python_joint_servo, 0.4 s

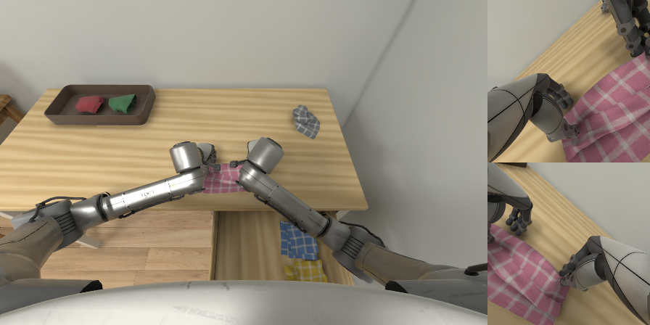R joints 19 12 -48 109 -6 -88 51, 547 -34 881, -1 0 -100, 100 6 -1, 0, tips 17 41 136, 27 54 136, 6 54 137, -11 52 132. L joints 27 38 -61 110 9 -71 66, 564 133 842, -2 0 -100, -99 13 2, 43, tips 14 -21 134, 25 -81 136, 7 -80 136, -11 -81 132. Torso joints 833. Base. Head 0 56. Camera 126 1 1519, 56 0 -83, 0 -100 0
right.servo_j([0.334, 0.210, -0.832, 1.897, -0.105, -1.533, 0.887])
right.gripper.move(0.000)
right.move_thumb(0.017, 0.041, 0.136)
right.move_index(0.027, 0.054, 0.136)
right.move_middle(0.006, 0.054, 0.137)
right.move_ring(-0.011, 0.052, 0.132)
left.servo_j([0.476, 0.663, -1.071, 1.928, 0.152, -1.239, 1.153])
left.gripper.move(0.043)
left.move_thumb(0.014, -0.021, 0.134)
left.move_index(0.025, -0.081, 0.136)
left.move_middle(0.007, -0.080, 0.136)
left.move_ring(-0.011, -0.081, 0.132)
torso.move(0.833)
base.move(0.000, 0.000, 0.000)
head.move(0.001, 0.976)

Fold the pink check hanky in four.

right.move_thumb(0.019, 0.061, 0.129)
right.move_index(0.023, 0.043, 0.131)
right.move_middle(0.006, 0.048, 0.133)
right.move_ring(-0.011, 0.051, 0.132)
left.servo_j([0.473, 0.662, -1.072, 1.923, 0.147, -1.234, 1.153])
left.move_thumb(0.014, -0.021, 0.135)
left.move_index(0.024, -0.080, 0.136)
left.move_ring(-0.011, -0.081, 0.131)
